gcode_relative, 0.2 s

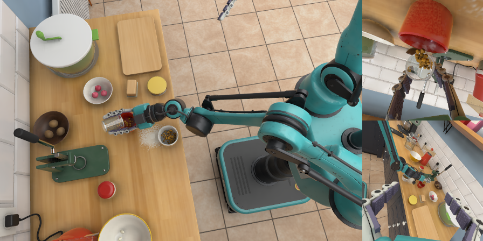R 409 -454 363, 61 67 -43, 79 -47 40, 116. L 779 -231 87, 95 -4 -31, -13 87 -48, 49. Camera 568 79 1015, -5 -29 -96, -98 17 0

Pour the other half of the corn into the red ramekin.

T2 G91 G1 X-1.7 Y-1.1 Z1.4 A1.5 B-2.5 C-0.5 S40.2
